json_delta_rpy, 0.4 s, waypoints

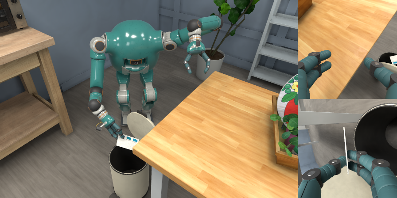R 676 -121 509, 53 59 -61, -42 -44 -79, 0, tips 0 -8 145, 12 6 146, -12 6 145. L 616 288 884, 72 -3 -69, -17 -98 -14, 59, tips 0 39 145, 12 -37 147, -12 -37 147. Camera 1533 -65 1468, -77 9 -63, 11 99 1

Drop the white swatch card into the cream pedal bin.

{"right": {"position": {"x": -0.3, "y": 1.5, "z": -86.3}, "rotation": {"roll": -4.3, "pitch": 3.3, "yaw": -1.6}, "thumb": {"thumb_x": 0.0, "thumb_y": 8.8, "thumb_z": -4.0}, "index": {"index_x": 0.0, "index_y": -6.1, "index_z": -2.9}, "middle": {"middle_x": 0.0, "middle_y": -6.2, "middle_z": -2.5}}, "left": {"position": {"x": -0.1, "y": 0.0, "z": 0.3}, "thumb": {"thumb_x": 0.0, "thumb_y": 0.1, "thumb_z": 0.2}, "index": {"index_x": 0.0, "index_y": -0.4, "index_z": 0.0}}}
